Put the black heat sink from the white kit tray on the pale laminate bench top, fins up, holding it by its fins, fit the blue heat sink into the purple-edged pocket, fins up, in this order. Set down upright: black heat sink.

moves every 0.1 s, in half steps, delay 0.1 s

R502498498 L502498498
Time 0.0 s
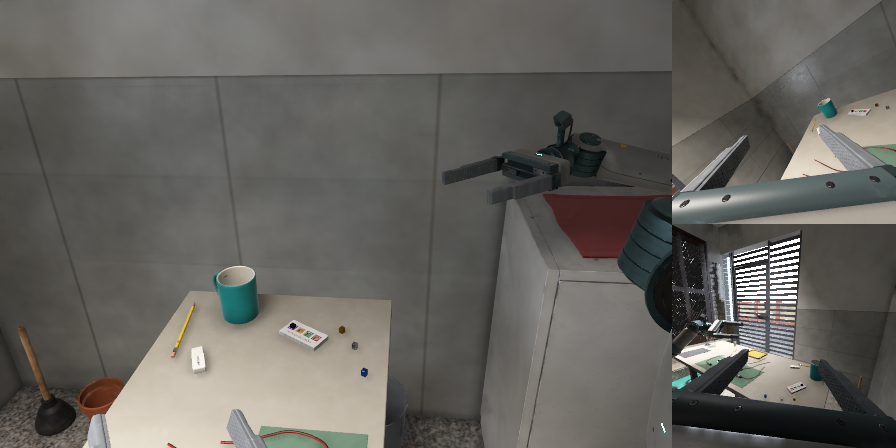C526 R554587459407507463464511593128e692595448 L454601343451507587581542542128e520651229

R502494498 L502494498
R502484498e500486500 L502484498e500486500
R502470498e500472500 L502470498e500472500
R502454498e500456500 L502454498e500456500
R502440498e500446502 L502440498e496446500
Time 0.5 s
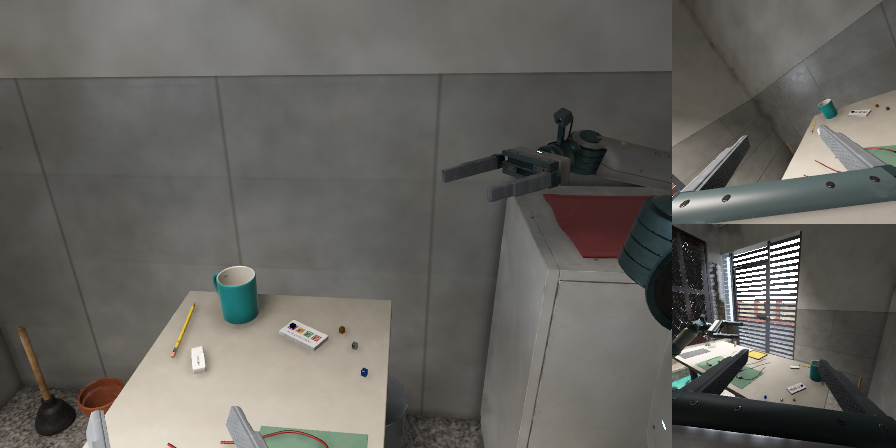C526 R554584460407507463464511593128e692591448 L454598343451507587581542542128e519647229

R502432498e500440502 L502434498e494440502
R502432498e500438502 L502432498e494440502
R502436498e500440502 L502436498e498442502
R502440498e500442500 L502440498e500442500
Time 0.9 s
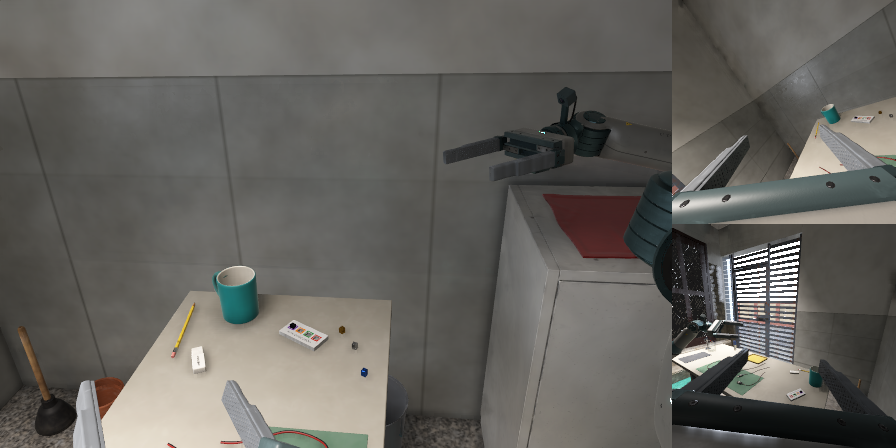C526 R554574460407507463464511593128e692581448 L454588343451507587581542542128e518638229

R502442498e500444500 L502442498e502442500
R502440496e500442500 L502440498e502442498
R502438496e500442500 L502438496e500442500
R502440496e500442500 L502440496e500442500
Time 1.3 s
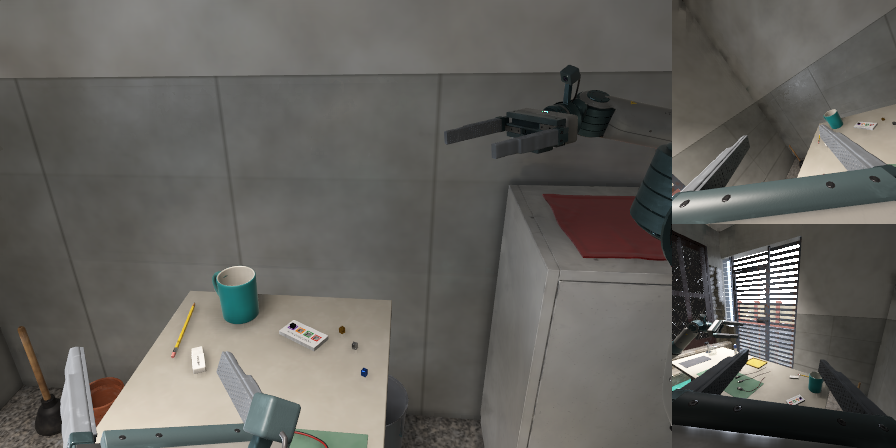C526 R554565460407507463464511593128e692572448 L454578343451507587581542542128e518628229

R502440498e500442500 L502440498e500444500
R502442498e500444500 L502442498e502444500
R502442498e500444500 L502444498e502444498
R502448498e500448500 L502450498e506448498
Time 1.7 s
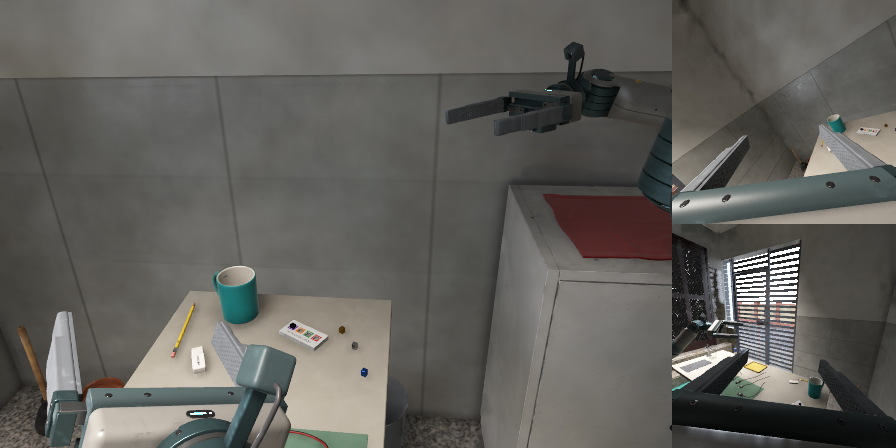C526 R554555459407507463464511593128e692563448 L454569343451507587581542542128e519619229

R504460498e500458498 L502462498e508456497
Re500474498
hold
hold
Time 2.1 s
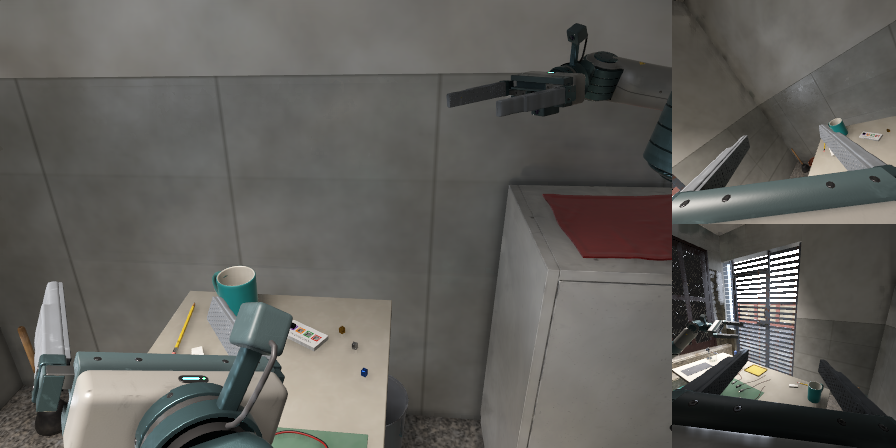C526 R554550460407507463464511593128e692558447 L454564343451507587581542542128e520614229

hold
R486512495500502498500
R469532492500504496500
R447562489502506494500
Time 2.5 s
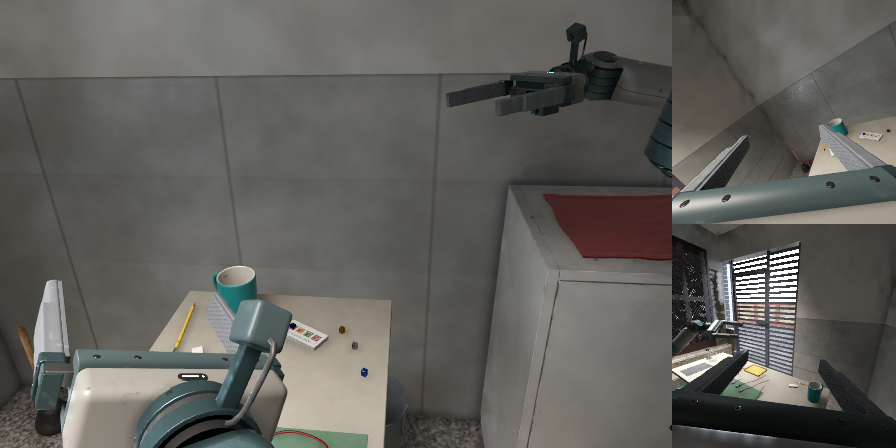C526 R552552459407508464465511593128e691557449 L454563343451507587581542542128e520614229

R429584489501508492500
R417600493501512488500
R412608498499514484500
R412610504501518482500
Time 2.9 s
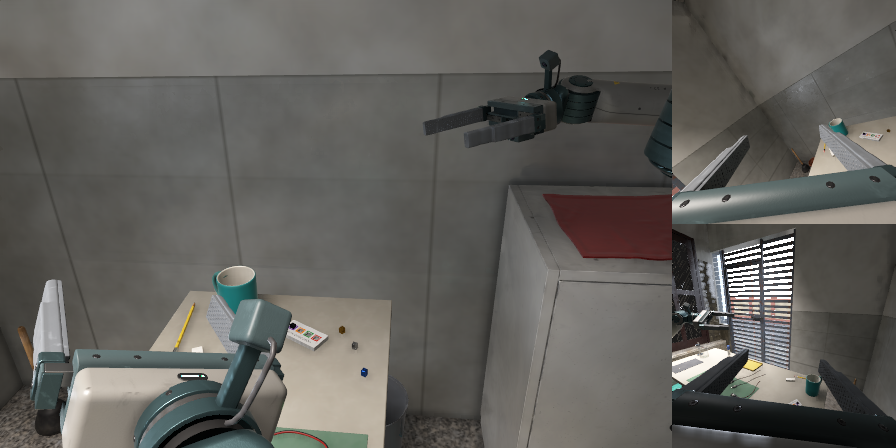C526 R539567459406513469470513595128e685557457 L454564343451507587581542542128e520614229

R410612508501520480500
R410612510500522476500
R409612512500524474500
R406610510500524472500
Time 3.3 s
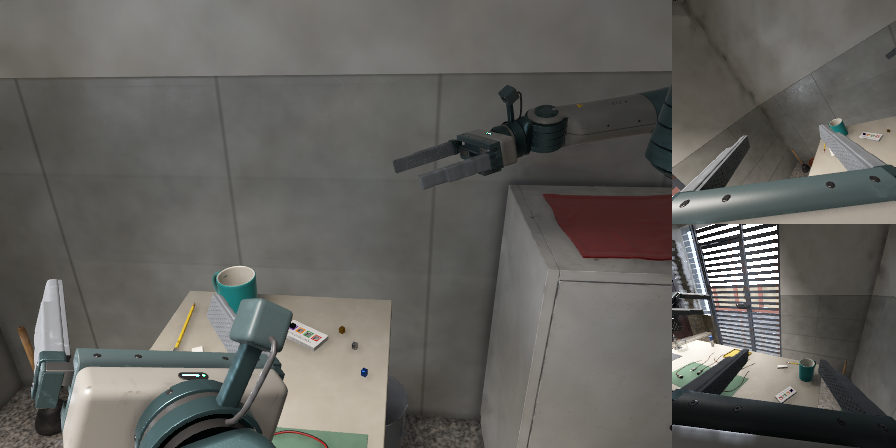C526 R524585460405524479482516597128e671550471 L454563343451507587581542542128e520614229

R404610506500526472500
R406606500500528470500e314430596
R405606494500530470500e305462583
R409604484500532466500
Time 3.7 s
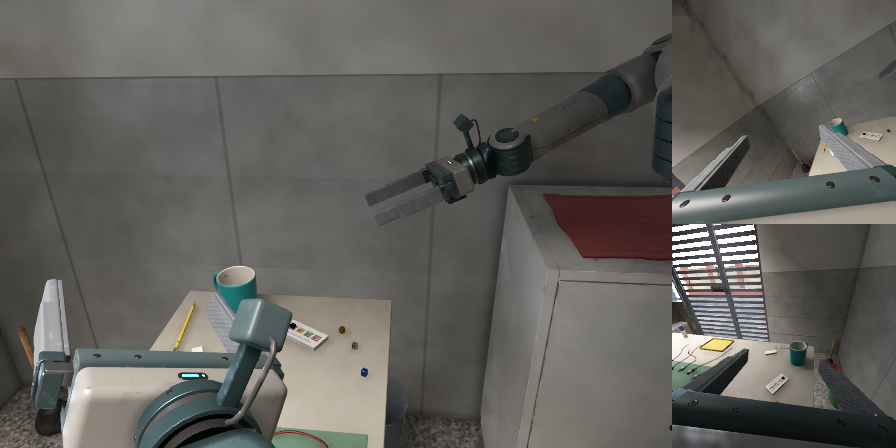C526 R507604461408540494501518598128e644538487 L454564343451507587581542542128e520614229

R414602476500534464500
R424596467500536462500
R435588460500536462500
R449576455500534462500
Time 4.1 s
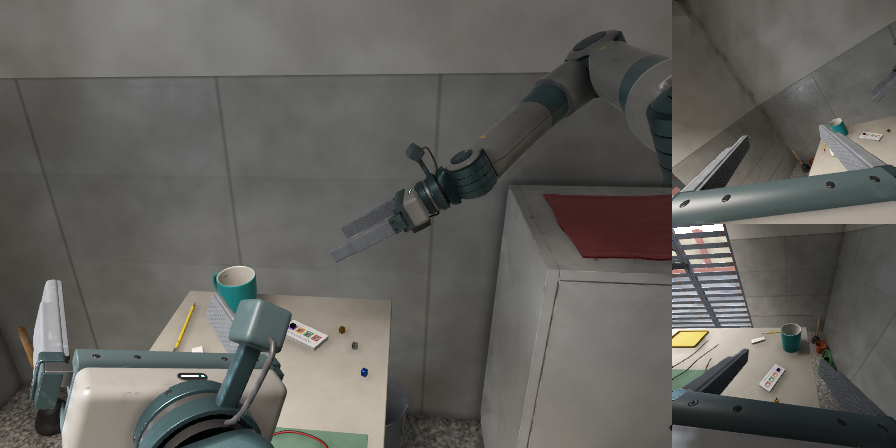C526 R495617458417555509521517596128e615544495 L454564343451507587581542542128e520614229

R459566453500534462500
R463560456500534462500
R461560462502534462500
R458560473502534462500e342546468
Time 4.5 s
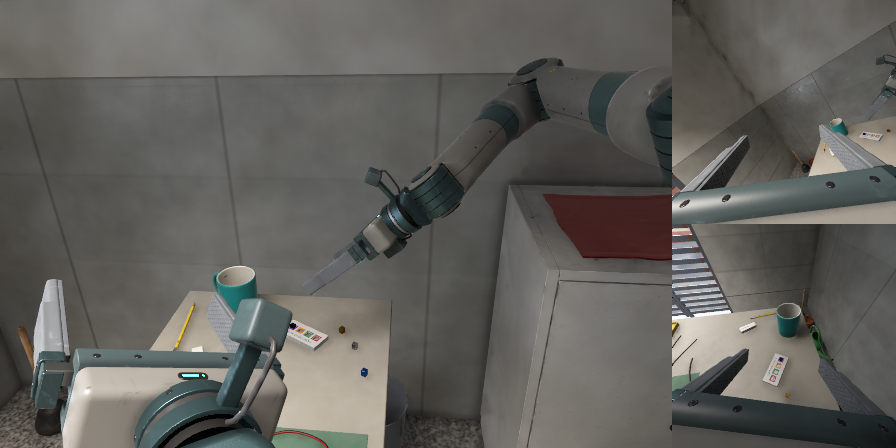C526 R487630451435573524544510589128e590555493 L454563343451507587581542542128e520614229

R457560479500532464500
R459552487500528470500
R465542490500522476500 L504496498
R480526493501514484500
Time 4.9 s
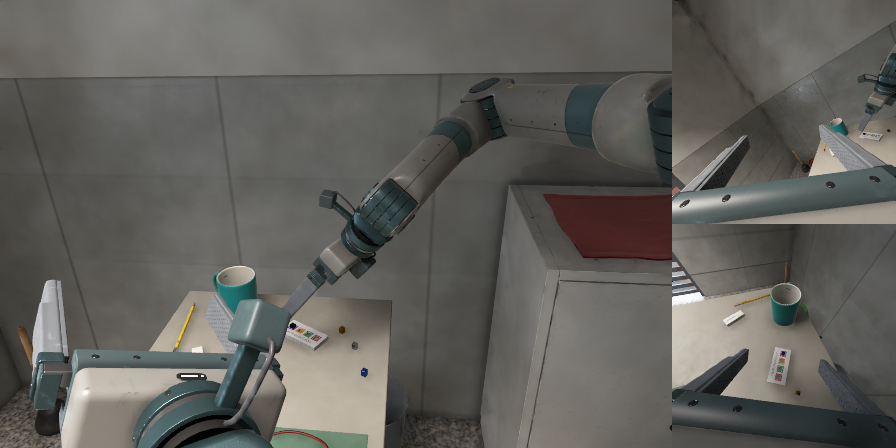C526 R481638449451581532557502582128e570561488 L454564343451507587581542542128e519614229

R490512495
hold
R502498498500502500500
R502498500
